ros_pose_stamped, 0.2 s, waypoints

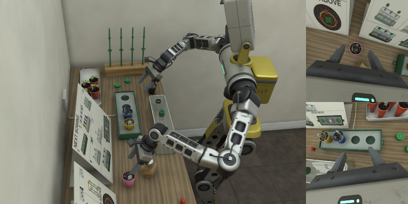R 490 -145 158, 59 26 -77, 41 -91 0, 68. L 518 387 147, 47 9 -88, 18 -98 0, 70. Base. Camera 478 1229 1231, -3 -76 -65, -100 -1 5
right_pose: {position: {x: 0.4899, y: -0.1446, z: 0.1577}, orientation: {x: -0.919, y: -0.198, z: -0.334, w: 0.072}}
right_gripper: {position: 0.0676}
left_pose: {position: {x: 0.5182, y: 0.3873, z: 0.1466}, orientation: {x: -0.965, y: -0.086, z: -0.248, w: 0.023}}
left_gripper: {position: 0.0700}
base: {forward: 0.0000, left: 0.0000, turn_left: 0.000}

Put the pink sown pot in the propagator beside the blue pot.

right_pose: {position: {x: 0.4898, y: -0.1444, z: 0.1578}, orientation: {x: -0.918, y: -0.201, z: -0.333, w: 0.073}}
left_pose: {position: {x: 0.5259, y: 0.3874, z: 0.0977}, orientation: {x: -0.965, y: -0.083, z: -0.248, w: 0.022}}
base: {forward: 0.0003, left: 0.0000, turn_left: 0.000}
